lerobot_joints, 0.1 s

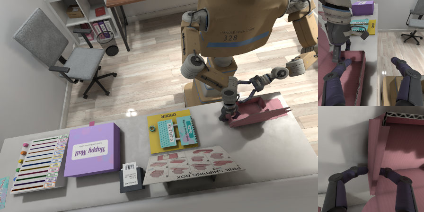R joints 91 16 -110 83 -54 -8 64, 489 -117 825, 26 18 -95, -5 98 17, 12, tips 0 -14 130, 0 15 131. L joints 49 26 -64 106 -44 -11 144, 359 -53 904, 11 -87 -49, -99 -10 -3, 98, tips 0 58 146, 0 -57 147. Torso joints 483. Base. Camera 789 -487 1767, -45 -5 -89, 13 98 -12
{"right_j1.pos": 91.2, "right_j2.pos": 16.3, "right_j3.pos": -110.1, "right_j4.pos": 82.7, "right_j5.pos": -54.0, "right_j6.pos": -7.7, "right_j7.pos": 64.4, "right_grip.pos": 10, "right_thumb_x.pos": 0.0, "right_thumb_y.pos": -14.1, "right_thumb_z.pos": 130.4, "right_index_x.pos": 0.0, "right_index_y.pos": 14.6, "right_index_z.pos": 130.7, "left_j1.pos": 48.7, "left_j2.pos": 26.2, "left_j3.pos": -63.7, "left_j4.pos": 105.9, "left_j5.pos": -43.9, "left_j6.pos": -10.8, "left_j7.pos": 144.0, "left_grip.pos": 78, "left_thumb_x.pos": 0.0, "left_thumb_y.pos": 58.3, "left_thumb_z.pos": 146.2, "left_index_x.pos": 0.0, "left_index_y.pos": -56.7, "left_index_z.pos": 146.9, "t1.pos": 482.5, "forward.pos": 0.0, "left.pos": 0.0, "turn_left.pos": 0.0}

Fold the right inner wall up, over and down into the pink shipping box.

{"right_j1.pos": 91.3, "right_j2.pos": 17.1, "right_j3.pos": -109.9, "right_j4.pos": 84.7, "right_j5.pos": -53.6, "right_j6.pos": -9.2, "right_j7.pos": 65.1, "right_grip.pos": 43, "right_thumb_x.pos": 0.0, "right_thumb_y.pos": -35.1, "right_thumb_z.pos": 134.4, "right_index_x.pos": 0.0, "right_index_y.pos": 40.6, "right_index_z.pos": 141.7, "left_j1.pos": 62.1, "left_j2.pos": 29.5, "left_j3.pos": -64.8, "left_j4.pos": 101.3, "left_j5.pos": -60.6, "left_j6.pos": 1.7, "left_j7.pos": 146.2, "left_grip.pos": 67, "left_thumb_x.pos": 0.0, "left_thumb_y.pos": 53.3, "left_thumb_z.pos": 146.2, "left_index_x.pos": 0.0, "left_index_y.pos": -45.7, "left_index_z.pos": 146.9, "t1.pos": 482.4, "forward.pos": 0.0, "left.pos": 0.1, "turn_left.pos": 0.0}
